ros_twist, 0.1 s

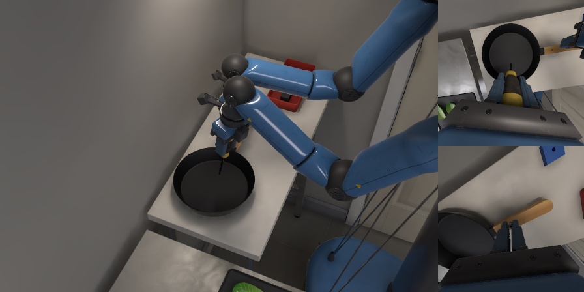R 546 -197 96, -1 0 -100, -56 -83 1, 10. L 548 8 222, 15 -7 -99, -60 -80 -3, 30. Camera 429 885 1279, 10 -64 -77, -99 -13 -2

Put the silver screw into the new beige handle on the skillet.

right_twist: {linear: {x: -0.026, y: 0.084, z: 0.000}, angular: {x: -0.04, y: -0.02, z: 1.37}}
right_gripper: {position: 0.007}
left_twist: {linear: {x: 0.000, y: 0.000, z: 0.000}, angular: {x: 0.00, y: 0.00, z: 0.00}}
left_gripper: {position: 0.020}
